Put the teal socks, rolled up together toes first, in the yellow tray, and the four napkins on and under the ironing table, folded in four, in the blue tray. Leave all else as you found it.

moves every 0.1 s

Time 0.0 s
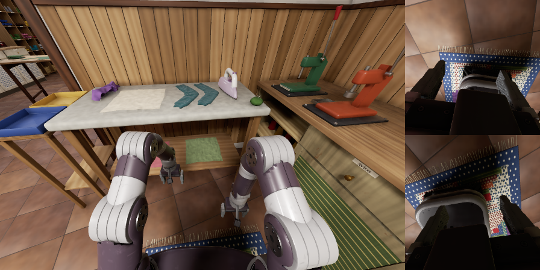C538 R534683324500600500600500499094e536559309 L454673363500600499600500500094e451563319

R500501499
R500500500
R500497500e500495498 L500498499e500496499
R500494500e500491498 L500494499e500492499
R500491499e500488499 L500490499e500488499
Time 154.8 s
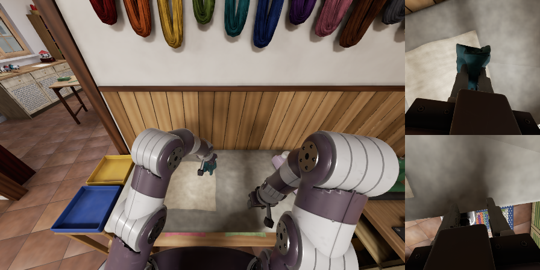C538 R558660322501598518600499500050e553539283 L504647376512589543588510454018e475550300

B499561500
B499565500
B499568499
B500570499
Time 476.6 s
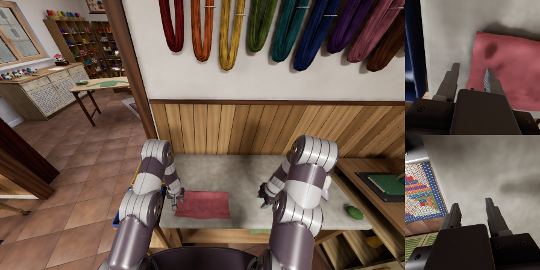C538 R580687340495600505501495600046e573564313 L459708351500600508600501495046e459582331

L502500495498500500500
Re495502504 L502500497e493506499
L502501497499500500500e495506498
R501502497 L502502493498500500500e493507500
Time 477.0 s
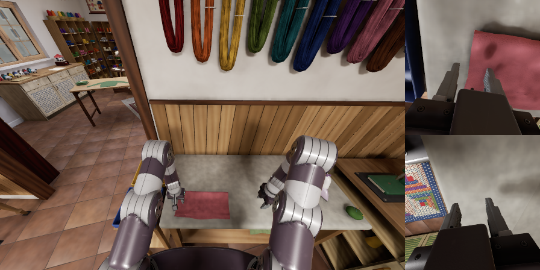C538 R580687340495600505501495600046e573565313 L460708350501600507600499495046e459582331

L503498496499500500500e495503501
L503500498499500499500e495505502
L503500498e494505502
L503500499e495505503
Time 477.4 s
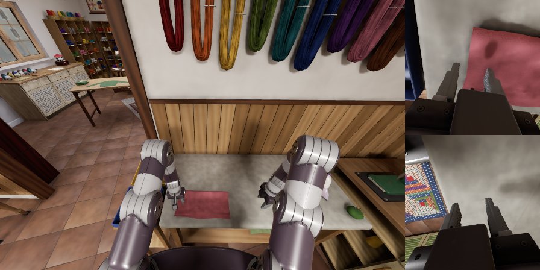C538 R580686340495600505500495600046e573564313 L461707350502600505600498495046e459581330

Le495505503
R501501498
hold
hold
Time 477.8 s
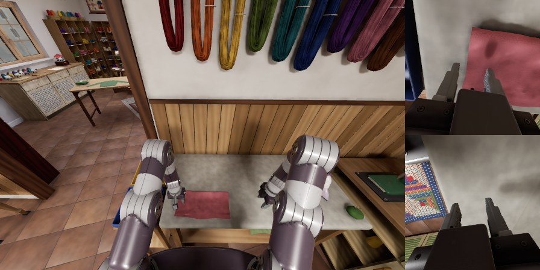C538 R580686340495600505500495600046e573564313 L461707350502600505600498495046e459581330

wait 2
L501500497
L501500495
L502501495
hold
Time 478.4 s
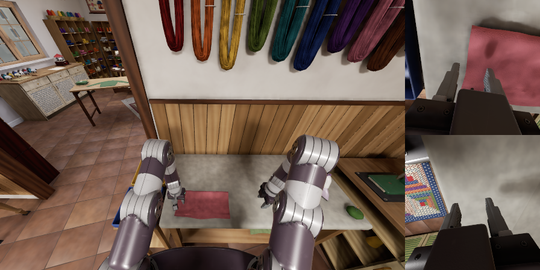C538 R580686340495600505501495600046e573564313 L461707349502600505600498495046e460581330

L501501497
hold
L500501496
hold
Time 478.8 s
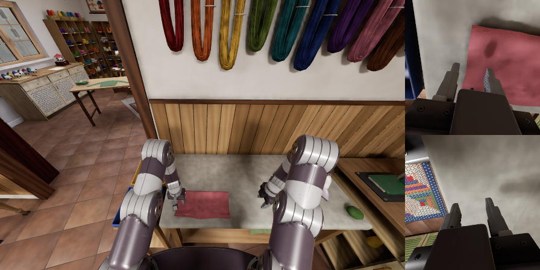C538 R580686340495600505501495600046e573564313 L461708349502600505600498495046e460581330

L501501498
L501500500502500500500
L500500502503500500500
L499500504503500500500
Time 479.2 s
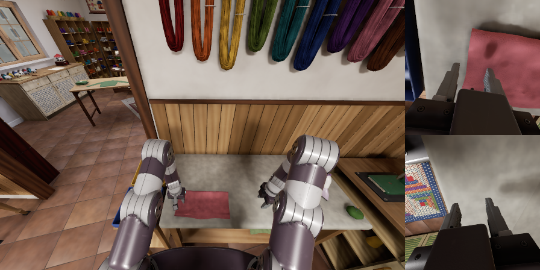C538 R580686340495600505501495600046e573564313 L461707351502600507600499495046e460581330

L498500507504500501500
L497499508505500502500
L495499508505500503500
L493499508504500504500
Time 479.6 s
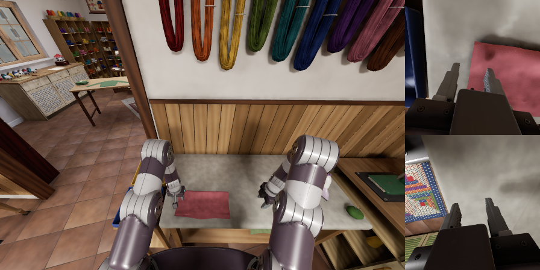C538 R580686340495600505501495600046e573564313 L459707356499599514600502495046e459581330

L491499507503499505500
L490498506502499506500
L489498502500499506500
L489499498498499506500
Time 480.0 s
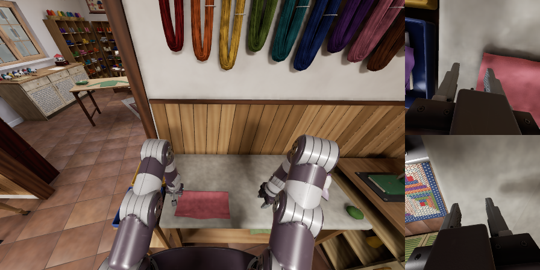C538 R580686340495600505501495600046e573564313 L454705359491598516599510496046e459581330

L490500493497499505500
L492501489495499504500
L495501487494499503500
Re495503506 L499501485493499501500e496507499
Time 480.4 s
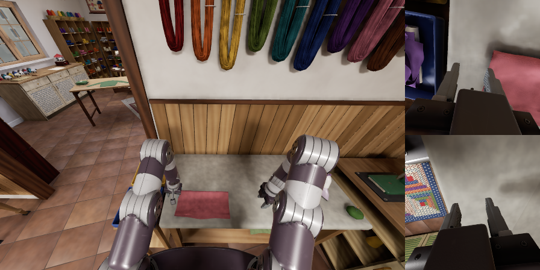C538 R580686340495600505501495600046e573564313 L451705357486599508599515497046e459581330

Re496503506 L503501485493499499500e496507498
Re495503505 L507502484493500498500e496508500
L510500487494500496500
L512500488494500495500
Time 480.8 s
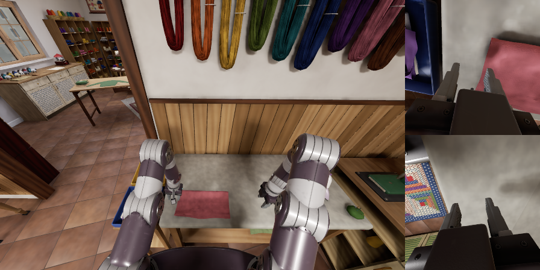C538 R580685340495600505501495600046e573563313 L454704352490600498599510496046e459580329

L513501490495501494500e495506506
L514500492496501494500e495506506
Re496502508 L513500493497500494500e494508497
L512500495498500494500
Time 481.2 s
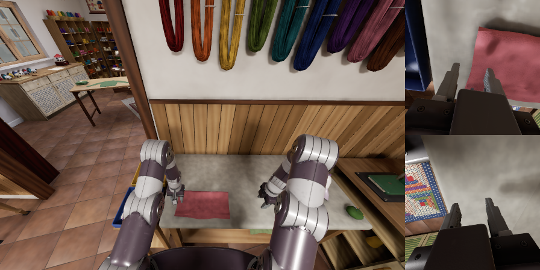C538 R580686340495600505501495600046e574563314 L459705349499600492600500495046e459580330

L509499497499500495500
L506498499
L504500498499500499500
hold
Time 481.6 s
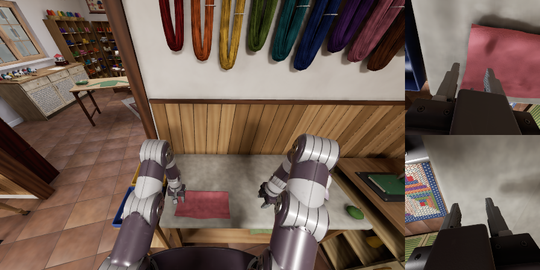C538 R580686340495600505501495600046e574563313 L461704349503600491600496495046e459580329

hold
hold
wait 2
L501499501
hold
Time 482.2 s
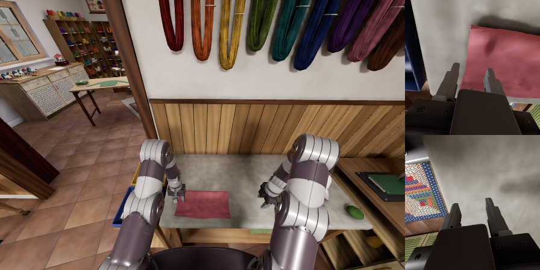C538 R580686340495600505501495600046e574563313 L461704349503600491600496495046e459581329

hold
hold
L500501499501500500500
L500503499502500500500
L500505498502500500500
